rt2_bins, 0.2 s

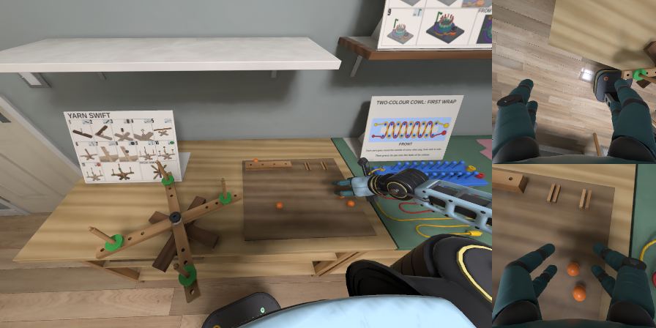R 360 -514 65, 58 -5 -81, -8 -100 0, 53, tips 19 -35 131, 19 35 131, -19 35 131, -19 -35 131. L 430 516 283, 0 0 -100, 0 -100 0, 112, tips 19 66 131, 19 -66 131, -19 -66 131, -19 66 131. Base. Head -19 46. Camera 127 -27 591, 65 -23 -73, -33 -94 0

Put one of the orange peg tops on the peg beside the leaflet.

0 128 129 128 128 128 128 134 128 128 128 128 128 128 128 128 128 128 128 128 128 128 128 128 128 128 0 128 128 128 128 128 128 128 128 128 128 128 128 128 128 128 128 128
